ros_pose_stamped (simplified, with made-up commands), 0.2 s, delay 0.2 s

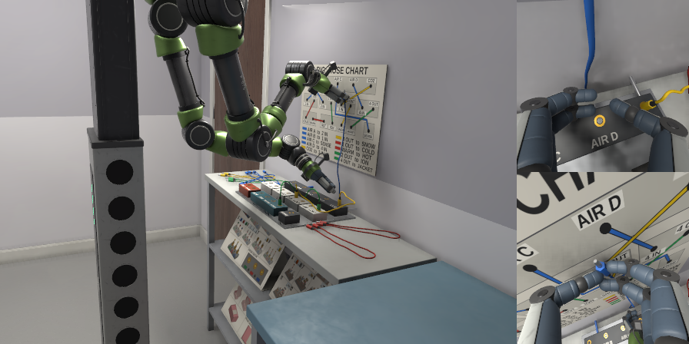R 675 72 1252, 88 -11 -47, -25 -93 -27, 0, tips 0 -8 129, 12 13 132, -12 2 128. L 645 48 915, 70 -26 -67, -35 -94 0, 16, tips 0 17 129, 12 -16 131, -12 -16 130. Base. Camera -215 -1118 1334, 41 88 -24, 91 -42 3
right_pose: {position: {x: 0.6753, y: 0.0717, z: 1.2523}, orientation: {x: -0.837, y: 0.183, z: -0.514, w: 0.049}}
right_gripper: {position: 0.0000}
right_thumb: {thumb_x: 0.0000, thumb_y: -0.0077, thumb_z: 0.1292}
right_index: {index_x: 0.0115, index_y: 0.0128, index_z: 0.1320}
right_middle: {middle_x: -0.0115, middle_y: 0.0019, middle_z: 0.1277}
left_pose: {position: {x: 0.6451, y: 0.0476, z: 0.9153}, orientation: {x: 0.900, y: -0.160, z: 0.400, w: 0.072}}
left_gripper: {position: 0.0158}
left_thumb: {thumb_x: 0.0000, thumb_y: 0.0171, thumb_z: 0.1293}
left_index: {index_x: 0.0115, index_y: -0.0158, index_z: 0.1305}
left_middle: {middle_x: -0.0115, middle_y: -0.0159, middle_z: 0.1305}
base: {forward: 0.0000, left: 0.0000, turn_left: 0.000}

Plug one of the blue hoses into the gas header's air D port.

right_pose: {position: {x: 0.6754, y: 0.0717, z: 1.2524}, orientation: {x: -0.837, y: 0.182, z: -0.514, w: 0.049}}
right_gripper: {position: 0.0006}
right_thumb: {thumb_x: 0.0000, thumb_y: -0.0044, thumb_z: 0.1280}
right_index: {index_x: 0.0115, index_y: 0.0018, index_z: 0.1250}
right_middle: {middle_x: -0.0115, middle_y: 0.0024, middle_z: 0.1289}
left_pose: {position: {x: 0.6451, y: 0.0476, z: 0.9154}, orientation: {x: 0.900, y: -0.160, z: 0.400, w: 0.072}}
left_thumb: {thumb_x: 0.0000, thumb_y: 0.0170, thumb_z: 0.1294}
left_index: {index_x: 0.0115, index_y: -0.0166, index_z: 0.1303}
left_middle: {middle_x: -0.0115, middle_y: -0.0158, middle_z: 0.1305}
base: {forward: 0.0000, left: -0.0001, turn_left: 0.000}
